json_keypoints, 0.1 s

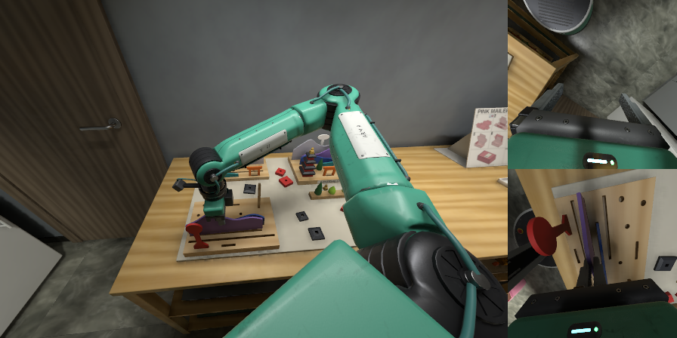R 434 -141 114, -2 -3 -100, 87 -49 0, 6. L 432 364 255, 0 0 -100, 0 100 0, 110. Base. Head -34 39. Camera 125 -48 565, 64 -44 -63, -57 -82 0
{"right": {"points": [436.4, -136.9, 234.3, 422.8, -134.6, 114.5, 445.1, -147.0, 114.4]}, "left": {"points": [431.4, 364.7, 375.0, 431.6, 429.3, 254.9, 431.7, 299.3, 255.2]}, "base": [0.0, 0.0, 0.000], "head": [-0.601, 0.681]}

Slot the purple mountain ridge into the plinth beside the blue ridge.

{"right": {"points": [436.2, -136.9, 231.3, 425.0, -135.8, 111.4, 442.8, -145.8, 111.4]}, "left": {"points": [431.5, 364.9, 374.9, 431.6, 429.6, 254.7, 431.8, 299.6, 255.1]}, "base": [-0.2, -0.1, 0.000]}
